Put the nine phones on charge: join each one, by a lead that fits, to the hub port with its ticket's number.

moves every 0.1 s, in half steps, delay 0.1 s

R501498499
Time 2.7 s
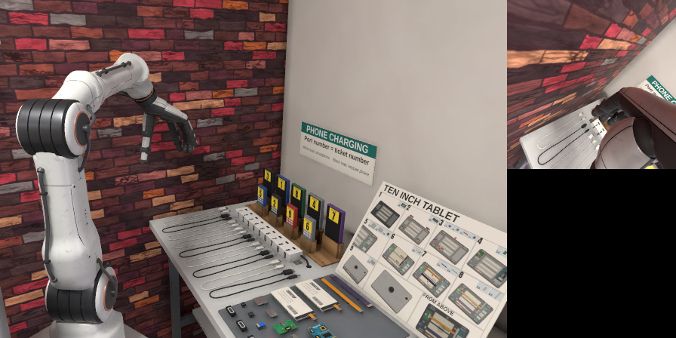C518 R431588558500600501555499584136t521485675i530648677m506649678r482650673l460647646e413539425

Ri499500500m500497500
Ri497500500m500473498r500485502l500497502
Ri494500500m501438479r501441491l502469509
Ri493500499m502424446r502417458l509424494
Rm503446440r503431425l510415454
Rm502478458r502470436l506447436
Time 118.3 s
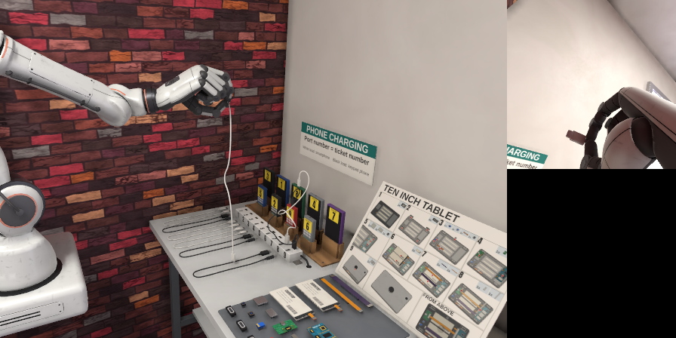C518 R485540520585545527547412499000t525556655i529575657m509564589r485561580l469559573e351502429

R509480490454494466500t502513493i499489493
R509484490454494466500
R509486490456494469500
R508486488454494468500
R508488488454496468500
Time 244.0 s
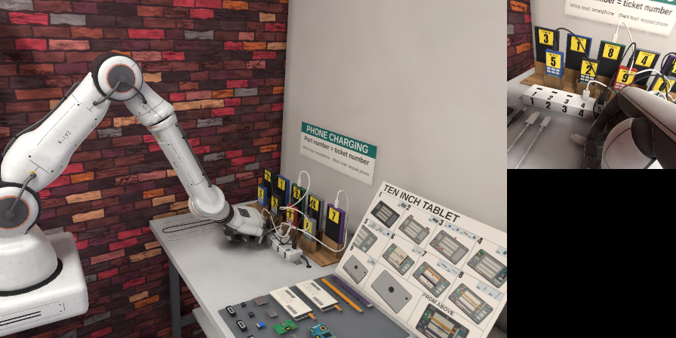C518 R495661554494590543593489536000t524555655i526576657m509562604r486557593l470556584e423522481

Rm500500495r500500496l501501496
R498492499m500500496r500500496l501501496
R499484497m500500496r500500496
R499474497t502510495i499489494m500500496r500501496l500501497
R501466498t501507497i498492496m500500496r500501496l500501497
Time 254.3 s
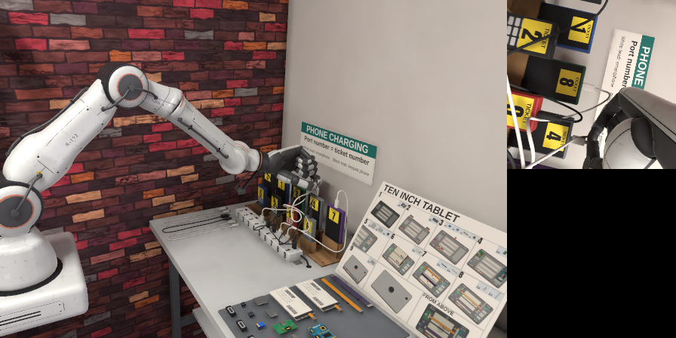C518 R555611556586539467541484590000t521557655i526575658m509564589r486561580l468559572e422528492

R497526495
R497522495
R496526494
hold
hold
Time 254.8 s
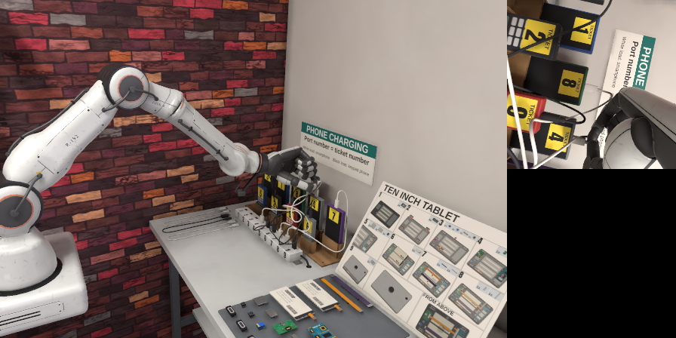C518 R555612556586538467541483590000t521557654i526575658m509564589r486561580l468559572e423529492

hold
R499512496499500502500
R499500496500500500500t508529482
R499498496t507521487i505479484m500500503r500499502l501499502
Rt504504496i501496494m500499505r500496505l501498505
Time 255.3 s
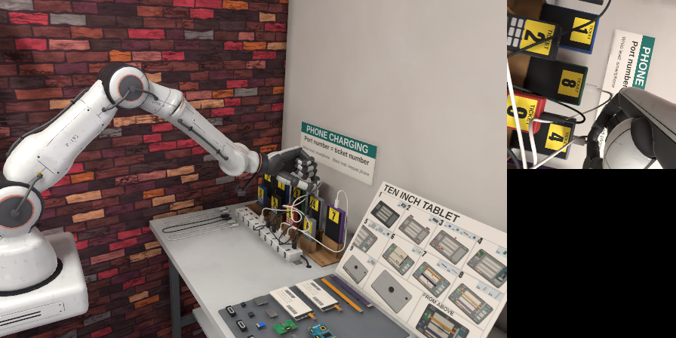C518 R555612556586539467541483590000t521557654i526575658m509564589r486561580l468559572e423529492

Rt503492500i499509498m500498513r500497511l502496508
Rt503489501i499511499r500498507l501498509
Rt501489502i498511501m500500508l501499506
Rt500495501i499504501m500500503r500500503
Rt500499500m500500503l501500502
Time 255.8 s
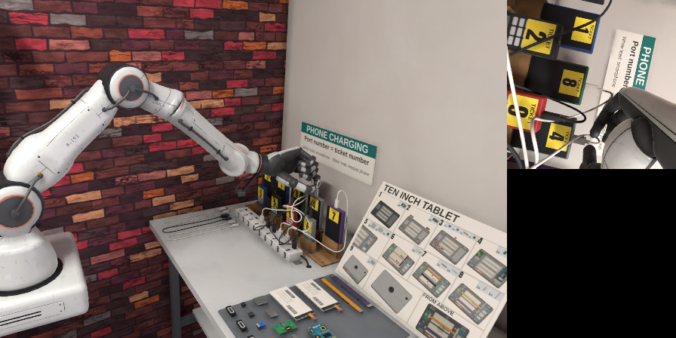C518 R555612555586538467541483590006t524547655i525587656m509562603r486558589l470556583e423528492

R499496497t500501500i500499500r500500503
Rr500500503
hold
hold
R477482507
R452468512
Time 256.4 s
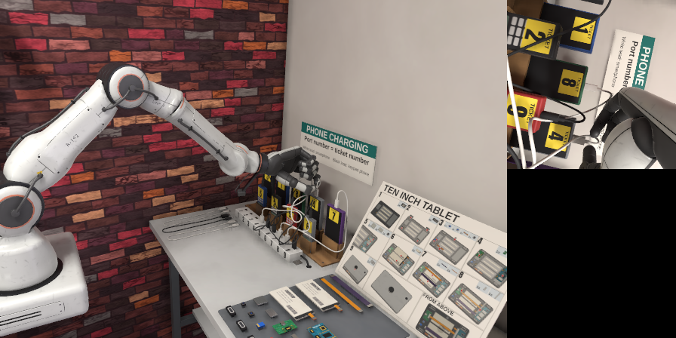C518 R555612555586538467541483590006t524547655i525586657m509562605r486557594l470556585e423528492

R425464503504502506500
R410478485511506512500
R396488470516510516500
R391498460520514517500
R389510466529518520500
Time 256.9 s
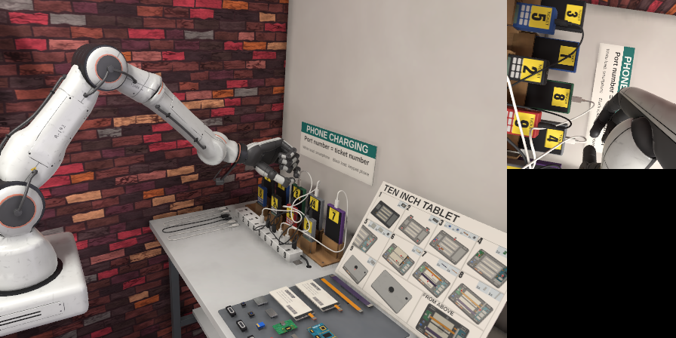C518 R535607554583546468545480587006t524547655i525586657m509562605r486557594l470556585e410516487

R394522476535524522500
R409530487539530523500
R421536497543534524500
R425538503543536524500
R423540502541538522500
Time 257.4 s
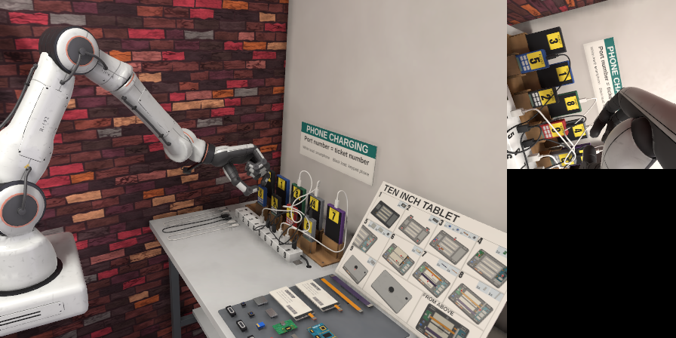C518 R506615550563573474569462562006t524547655i525586657m509562605r486557594l470556585e396508483

R421540504541538522500
R421540504540538519500
R424540507538542519500
R434540510538542519500t500502500i500497500
R451542520537544516500t501505498i501495498m500500499r500500498l500500499
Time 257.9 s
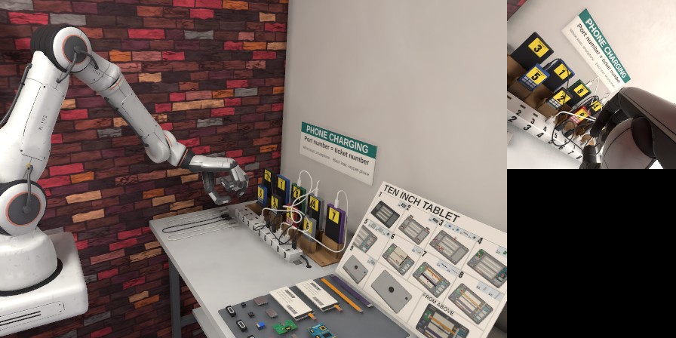C518 R484627553541590488590461517006t524547655i525586657m509562605r486557594l470556585e392509487

R470542528535546514500t500502500i500498500m499500500r500499500l500499500
R484540537534546511500t500505498i501495498m500500499r500500499l500500499
R491538541535546509500t501511495i502489495m500500496r500500496l501501497
R495538542535546509500t500499501i500501501m500500501r500500501l501500500
R495538541534546507500r500500502l500500502
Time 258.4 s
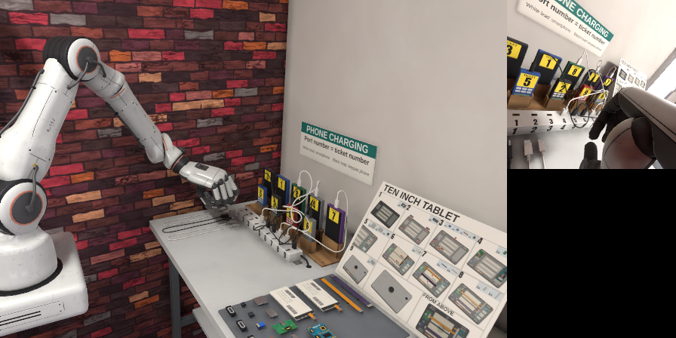C518 R478637562531595504592472471000t525555652i526579654m509562603r486557592l470556583e394515497

R495538541534548507500t499493503
R495536541534548507500
R496534539532546506500
R496538539530546506500
R496546532526538504500
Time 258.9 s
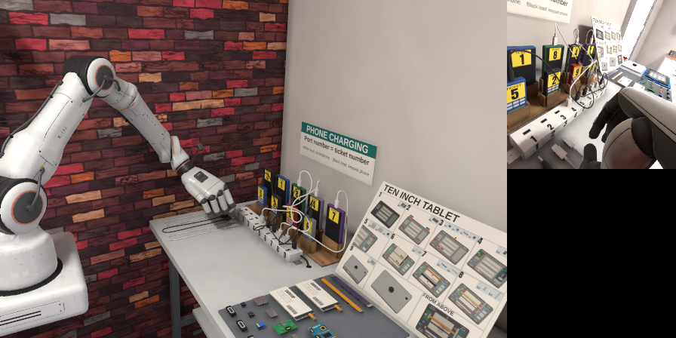C518 R476649576531592522566496425002t524550655i526583657m509562606r486557594l469556585e398529511

R497550522518526504500
R499530508510512503500
R500508500
hold
hold
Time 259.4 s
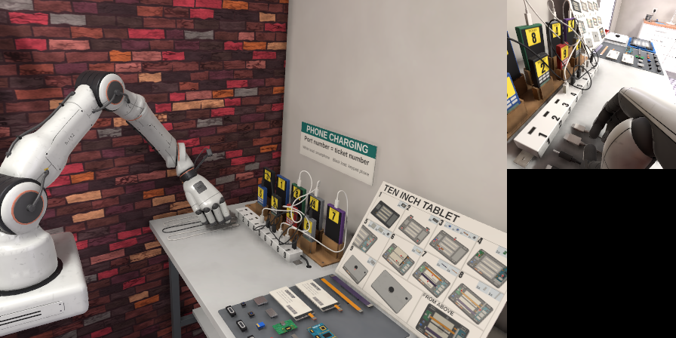C518 R476657580533590527552506415002t524550655i526583657m509562606r486557594l469556585e400535515

R510510501
R520524502
R516526501
R504518499
R498508499
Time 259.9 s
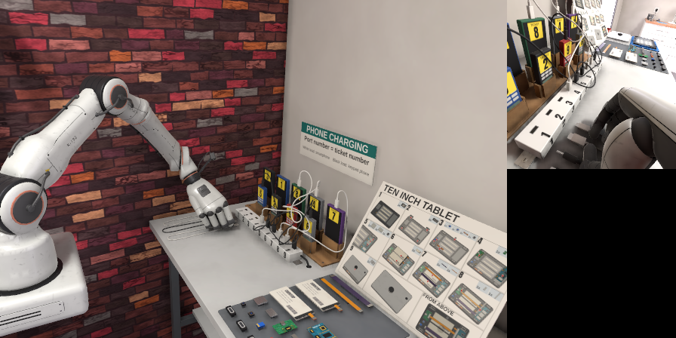C518 R479662581533591527553506415001t524550655i526583657m509562606r486557594l469556585e402539517

hold
Ri499501500
Rt500505500i500498500
Rt500507500i500496501
Rt500505500
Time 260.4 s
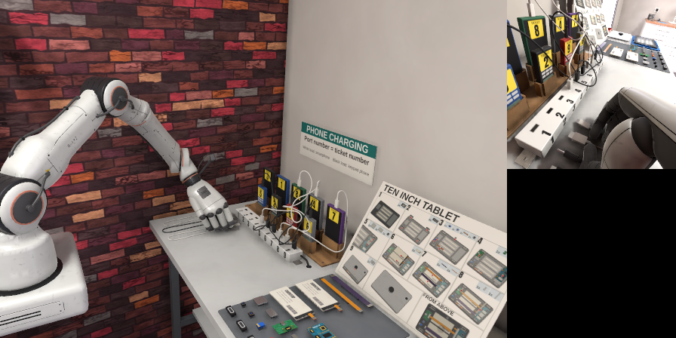C518 R479662581533590527553506415000t524551655i526583656m509562606r486557594l469556585e402539518

Rt500504500i500496501
R497502497t500503500i500495500
Rt500503500i500495500
Rt500504500i501495500
Rt501504498i501496498m500501499r500500499l501500499
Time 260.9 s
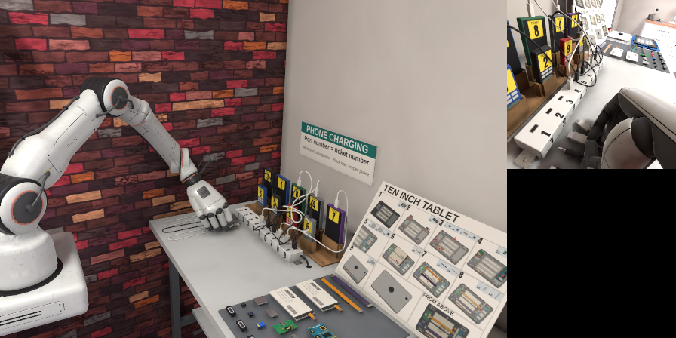C518 R479662581533590527553506415000t524557655i526577657m509561605r486557594l469556585e402539517

Ri501495497m500501497r500500497l501500497
Rt500505497m500500496r500500496l501500496
R499500497t500506497i501494497m500500495r500500496l500500496
R498492499m500500495r500501496l500501497
R498480499
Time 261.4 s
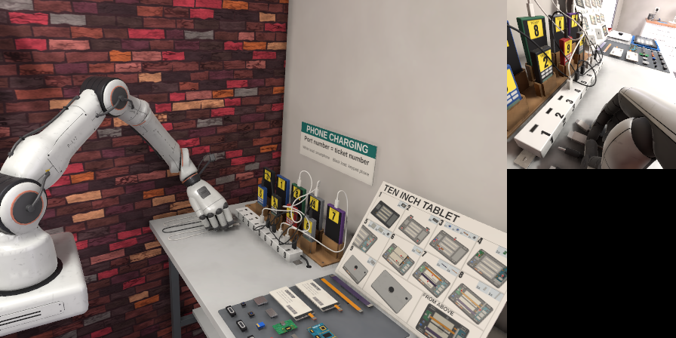C518 R479662581533591527553506415000t525557655i527577657m509562600r486557589l470556580e402539517

R499466497t501508496i501492496m500500496r500501497l500501497
R499458496m500500496r500501496l500501497
R501470498t501506497i501494497m500500496l501501497
R501488498m500500496r499501496l501501497
Rm500501496r499501496l500501497
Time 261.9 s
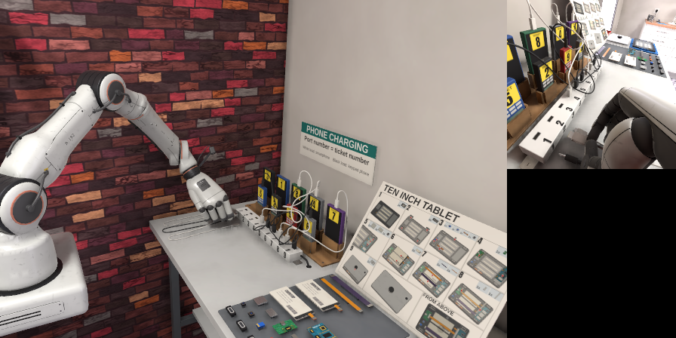C518 R479655581533591527553506415000t524557655i526577657m509562594r486559584l470558576e401535515

R499498497l500501497
R494492494m500501498r500502498l500501498
R475458473499496497500r500502498
R457420450497492497500
R448400439497490497500t501507497i501493497
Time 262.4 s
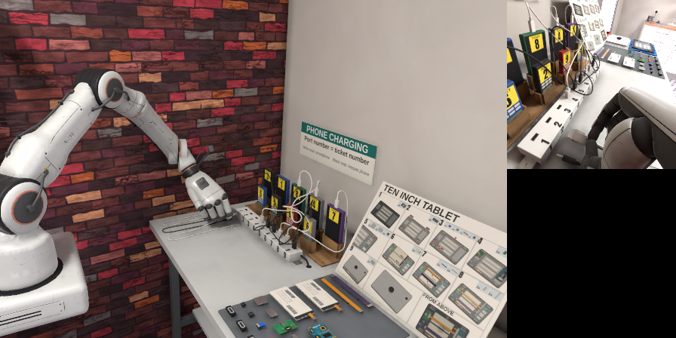C518 R477652579533590527554505416000t524557655i526577657m509564590r486560580l469559573e399531513

R448398439499488497500t501508496i501492496
R452396446501488496500t501510495i502491495m500500499
R458390455504488493500t501511494i502490494
R467384466507488492500t501512494i502489494
R473380474509490490500t502513493i503488493
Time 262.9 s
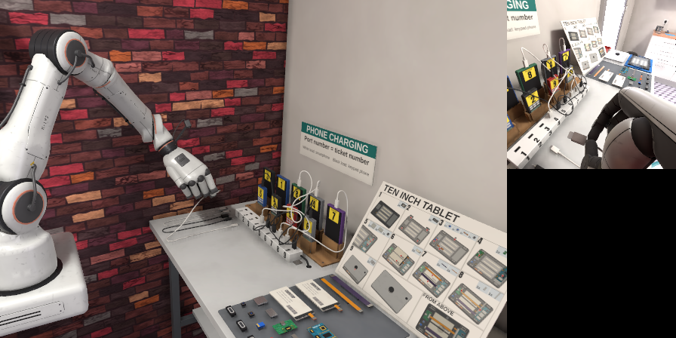C518 R464624565534588533563504423000t524557655i526576657m509564589r486561580l469560572e386509489

R479380481511488487500
R484380484511486485500
R487376487511482480500i500488493
R493376489506476475500
R499378491498470468500
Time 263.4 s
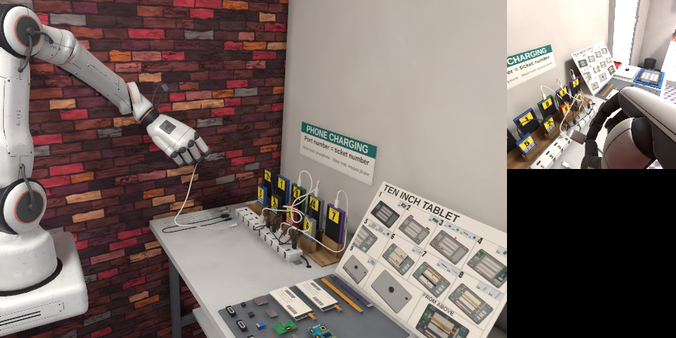C518 R459591561540579546574502432000t524558655i528576657m509564589r486561579l469559572e375499463

R502382492492466461500
R506392496487468456500
R509402499483468455500
R510416501480470453500
R509428499475474454500
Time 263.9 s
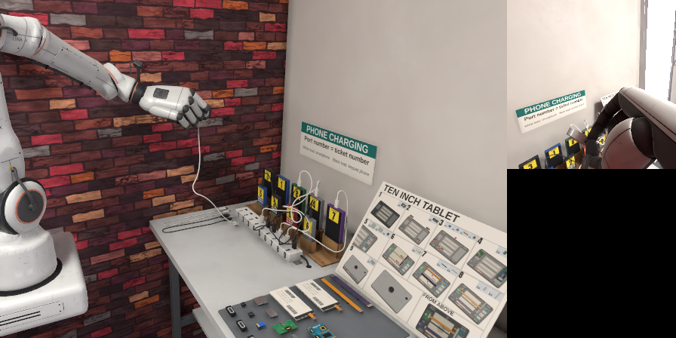C518 R460560560551568553585468458000t524558655i526575656m509564589r486561579l469559572e369498443

R509440499473476455500
R509448499471478455500
R507458498471480455500
R505462497468480456500
R505470497466482455500
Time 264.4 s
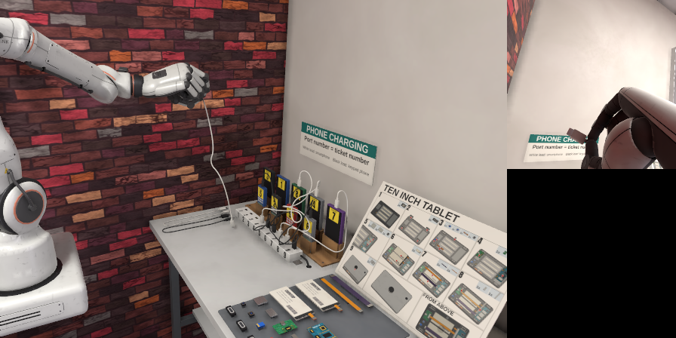C518 R463543560567556548566425494000t524558655i526575656m509564589r486561579l469559572e365499435

R508474496466484455500
R507480498464484457500
R505482497463486458500
R503484497463488458500
R503488497464488457500
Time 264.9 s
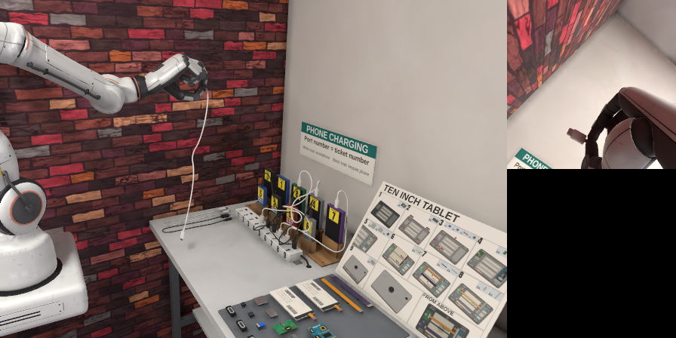C518 R465536559580543542535410527000t524558655i526575656m509564589r486561579l469559572e363499433

R505488497464490457500
R505488497463490458500
R505488497463492458500
R505488497463492458500
R505492497463492458500
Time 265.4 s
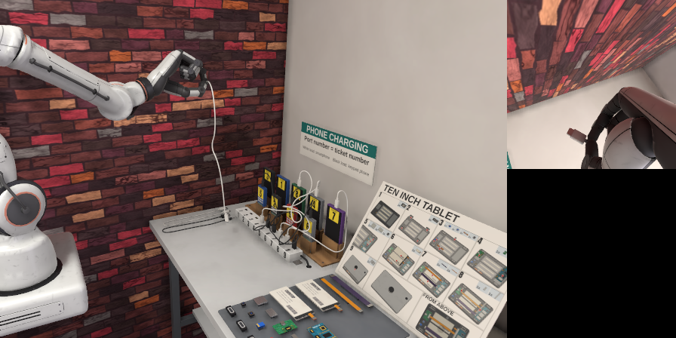C518 R466532559590522537496420560000t524558655i526575656m509564589r486561579l469559572e360500433

R505498497461492458500
R506508500461492460500
R510524501459494464500
R516554503457494469500
R521582507457492477500
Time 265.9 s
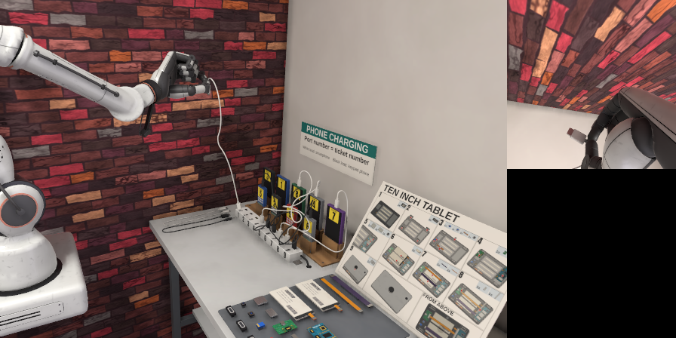C518 R467532559593500538467455583000t524558655i526575656m509564589r486561579l469559572e358500435

R533600515462494488500
R548604522468496496500
R562598529474498502500
R572588530480500504500
R574586531484502505500
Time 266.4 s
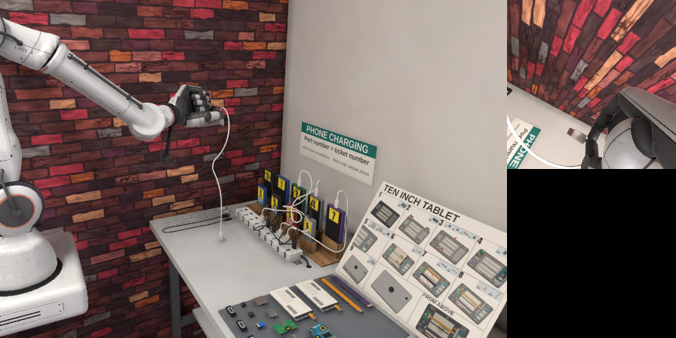C518 R478558565591503541459489591000t524558655i526575656m509564589r486561579l469559572e371498450

R568590529485502508500
R555598526486500510500
R542606520488500511500
R529612514489500513500
R520614511489500513500
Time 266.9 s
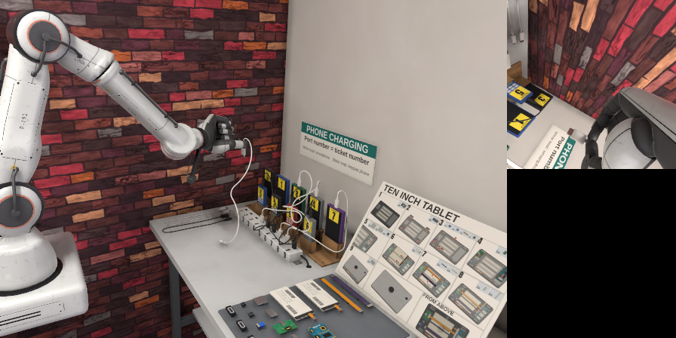C518 R496588573591516539460501592000t524558655i526575656m509564589r486561579l469559572e396504470

R513614511489500513500
R511616512489500513500
R511616512489500513500
R511614512491500514500
R518598514494500511500
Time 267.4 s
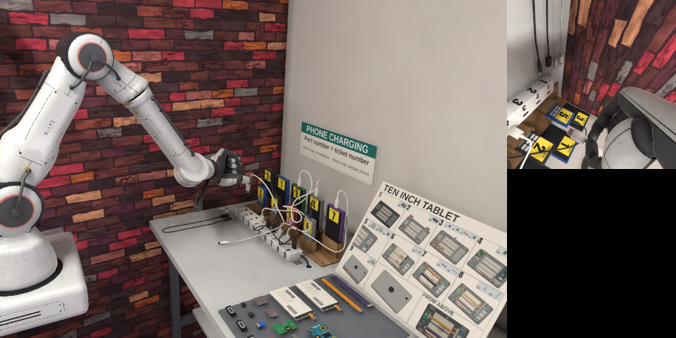C518 R501621577588531536460506591000t524558655i526575656m509564589r486561579l469559572e412516484

R528580518
R534558519499498502500
R532540517
R520518511
hold
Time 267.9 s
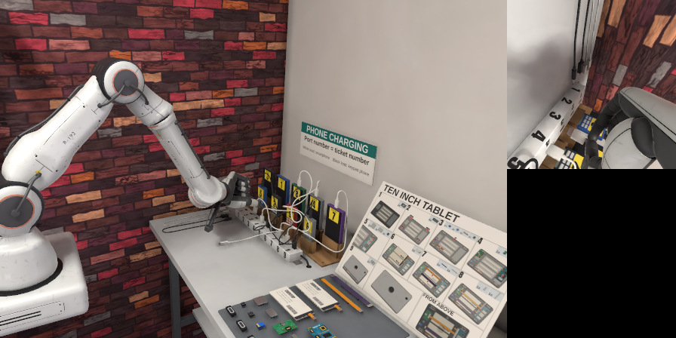C518 R509640582586535536459507591000t524558655i526575656m509564589r486561579l469559572e422527491

R498494499
Rt502509495i502492496
Rt502506497i501495498m500501500
hold
hold
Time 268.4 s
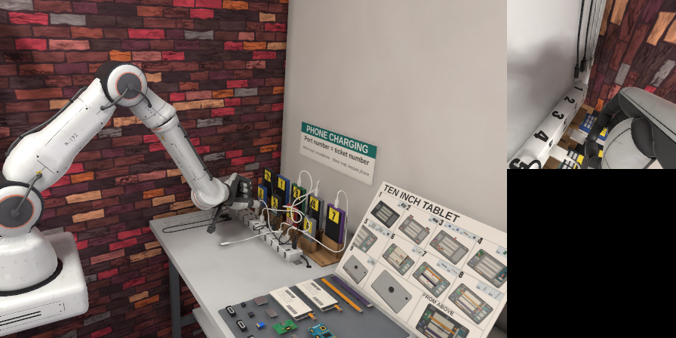C518 R509640582586535536459506591000t524557655i527575657m509564589r486561579l469559572e422527491

hold
R498506499509500492500
R497512501518498485500
R496514499513498487500t501507496i501494497
R499506497t501509495i501493496
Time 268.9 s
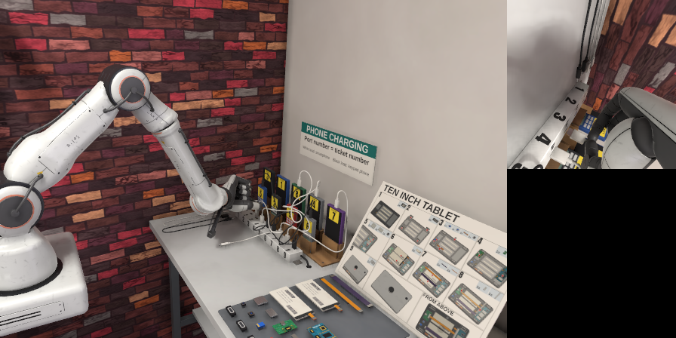C518 R509641583588528539459503591000t524557655i527575657m509564589r486561579l469559572e424531493

R499504497t501510495i501492496
Rt501507496i501495497
R499504496
Rt501508496i501494497
Rt502509495i502492496
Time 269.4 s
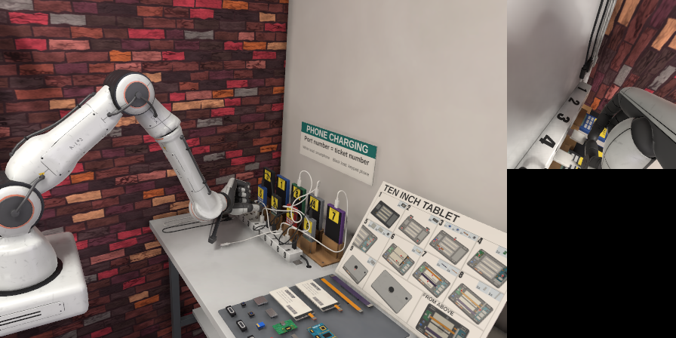C518 R509642583588525540458502591000t524558655i526575657m509564589r486561579l469559572e425533494

Rt502510494i502491495
Rt502512494i502490495
Rt502513493i502489494
hold
Ri502488493
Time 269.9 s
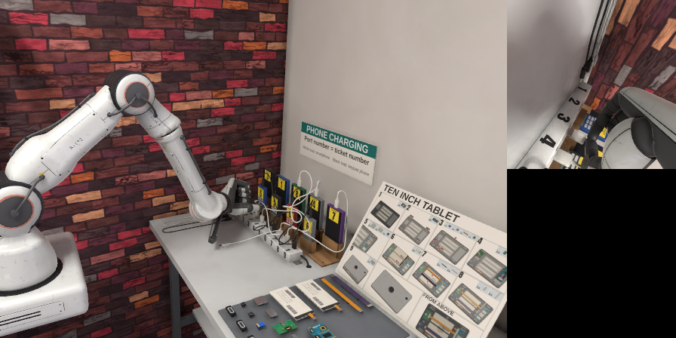C518 R509642583588525540458502591000t524558655i527575657m509564589r486561579l469559572e425533494

hold
R497504495
R496504494
hold
R496504494
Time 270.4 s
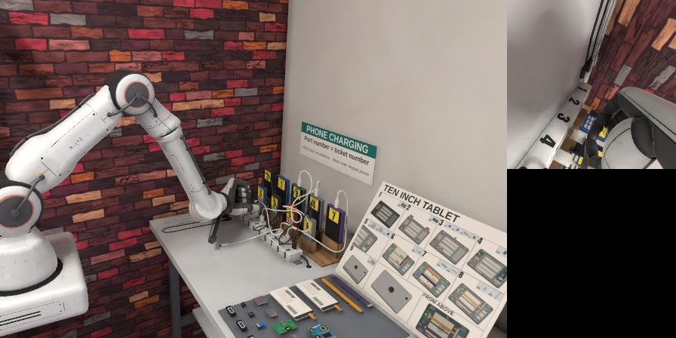C518 R509642583588525540458502591000t524558655i527575657m509564589r486561579l469559572e425533494

R496504494
hold
R496504494
R494504494
hold
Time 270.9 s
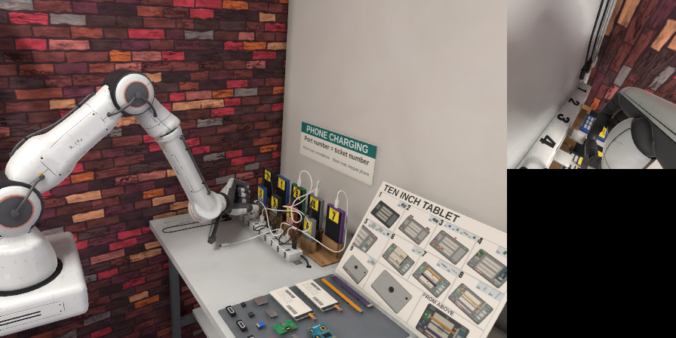C518 R508642583588525540458502591000t524558656i527575657m509564589r486561579l469559572e425532494

R495506496
R495506496
hold
hold
hold
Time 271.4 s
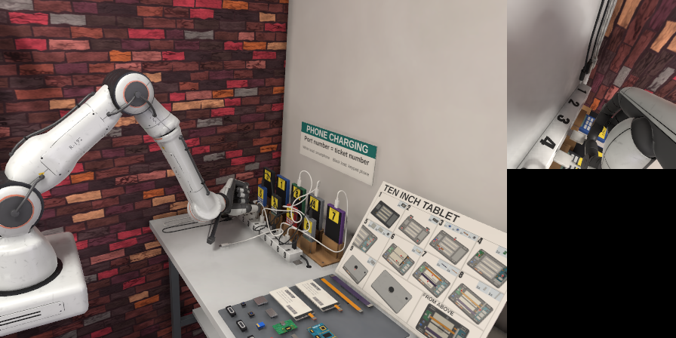C518 R508642582588525540458502591000t524558656i527575657m509564589r486561579l469559572e425532494

R497506495t503521487i503482488m500499502r500500501l501499501
R496508494t505530480i505473481
R496508494i506473480m500500501
R496508494t506530479i506472480m500500499r499501499l500501499
R496510494t506531479
R496512494m500500499
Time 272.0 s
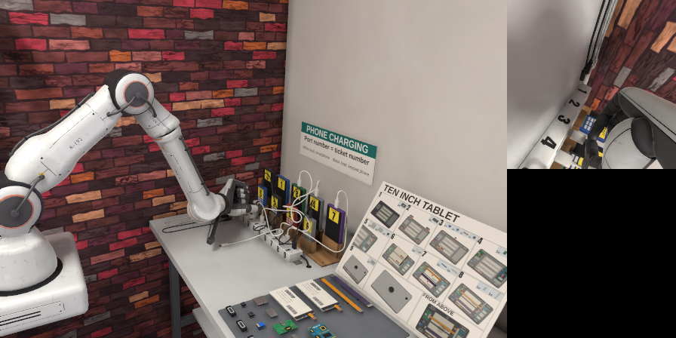C518 R507642582588525540458502591000t523559656i526575657m509564590r486561580l469559573e425532494

R496516494
R496520494
R496522494
R496526494
R496530494
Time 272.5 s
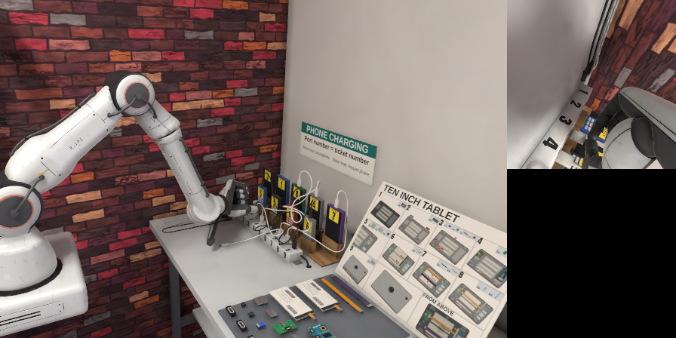C518 R507643582588524540458502591000t523559656i526575657m509564589r485561580l469560572e426533494

R495526496
R494528494
hold
hold
R497512497499500502500
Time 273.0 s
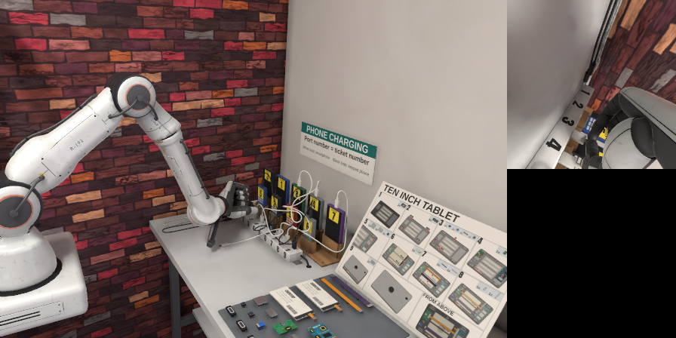C518 R507644582588524540458502591000t523559656i526575657m509564589r485561580l469560572e426534494

R499498497500500500500
R499496497t505522485i505480486m500500503r500499502l501499502
Rt502503495i501497495m500499506r501495505l502497507
Rt501490498i499509499m499498513r500497512l501498507
Rt501488499i499511500m499499508r500498510l500498505
